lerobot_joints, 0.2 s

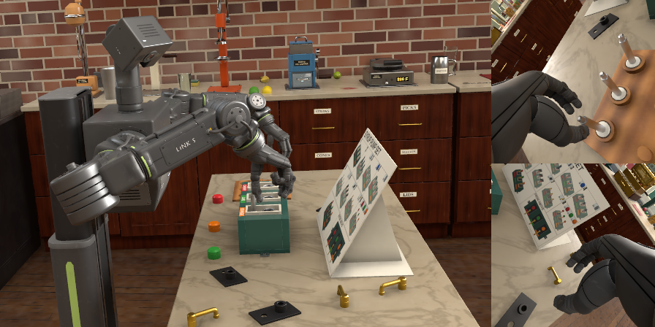R joints 69 96 -45 125 106 -71 1, 391 -331 1053, 0 0 -100, 85 52 0, 41, tips 13 12 105, 20 66 106, 5 66 105, -8 34 55, -18 32 50. L joints 59 93 -67 70 128 -63 -63, 420 596 898, 0 -1 -100, -86 50 0, 24, tips 13 -21 104, 20 -57 105, 5 -57 105, -8 -34 56, -18 -33 50. Torso joints 647. Base. Camera 393 -1601 1448, -4 97 -25, 100 3 -5
{"right_j1.pos": 69.4, "right_j2.pos": 95.6, "right_j3.pos": -45.1, "right_j4.pos": 124.9, "right_j5.pos": 105.6, "right_j6.pos": -71.3, "right_j7.pos": 1.2, "right_grip.pos": 51, "right_thumb_x.pos": 12.6, "right_thumb_y.pos": 12.2, "right_thumb_z.pos": 104.5, "right_index_x.pos": 19.7, "right_index_y.pos": 66.4, "right_index_z.pos": 105.6, "right_middle_x.pos": 5.4, "right_middle_y.pos": 66.1, "right_middle_z.pos": 105.2, "right_ring_x.pos": -8.1, "right_ring_y.pos": 34.2, "right_ring_z.pos": 55.2, "right_little_x.pos": -18.3, "right_little_y.pos": 32.3, "right_little_z.pos": 49.9, "left_j1.pos": 58.9, "left_j2.pos": 92.8, "left_j3.pos": -67.3, "left_j4.pos": 69.9, "left_j5.pos": 127.5, "left_j6.pos": -62.6, "left_j7.pos": -63.3, "left_grip.pos": 30, "left_thumb_x.pos": 12.7, "left_thumb_y.pos": -21.0, "left_thumb_z.pos": 104.3, "left_index_x.pos": 20.0, "left_index_y.pos": -57.4, "left_index_z.pos": 105.4, "left_middle_x.pos": 5.0, "left_middle_y.pos": -57.4, "left_middle_z.pos": 104.8, "left_ring_x.pos": -8.4, "left_ring_y.pos": -33.7, "left_ring_z.pos": 55.7, "left_little_x.pos": -18.3, "left_little_y.pos": -32.8, "left_little_z.pos": 50.2, "t1.pos": 646.8, "forward.pos": 0.0, "left.pos": 0.0, "turn_left.pos": 0.0}

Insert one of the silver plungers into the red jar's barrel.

{"right_j1.pos": 69.4, "right_j2.pos": 95.7, "right_j3.pos": -45.2, "right_j4.pos": 124.9, "right_j5.pos": 105.6, "right_j6.pos": -71.2, "right_j7.pos": 1.1, "right_grip.pos": 52, "right_thumb_x.pos": 12.7, "right_thumb_y.pos": 11.5, "right_thumb_z.pos": 104.5, "right_index_x.pos": 19.6, "right_index_y.pos": 66.5, "right_index_z.pos": 105.6, "right_middle_x.pos": 5.5, "right_middle_y.pos": 66.1, "right_middle_z.pos": 105.2, "right_ring_x.pos": -8.1, "right_ring_y.pos": 34.2, "right_ring_z.pos": 55.3, "right_little_x.pos": -17.9, "right_little_y.pos": 32.4, "right_little_z.pos": 49.3, "left_j1.pos": 57.5, "left_j2.pos": 92.4, "left_j3.pos": -68.9, "left_j4.pos": 69.5, "left_j5.pos": 129.5, "left_j6.pos": -60.4, "left_j7.pos": -65.3, "left_grip.pos": 29, "left_thumb_x.pos": 12.9, "left_thumb_y.pos": -21.0, "left_thumb_z.pos": 104.3, "left_index_x.pos": 20.0, "left_index_y.pos": -57.2, "left_index_z.pos": 104.8, "left_middle_x.pos": 5.1, "left_middle_y.pos": -57.8, "left_middle_z.pos": 104.9, "left_ring_x.pos": -8.5, "left_ring_y.pos": -33.7, "left_ring_z.pos": 55.7, "left_little_x.pos": -18.1, "left_little_y.pos": -32.8, "left_little_z.pos": 50.3, "t1.pos": 646.8, "forward.pos": 0.1, "left.pos": -0.2, "turn_left.pos": 0.0}
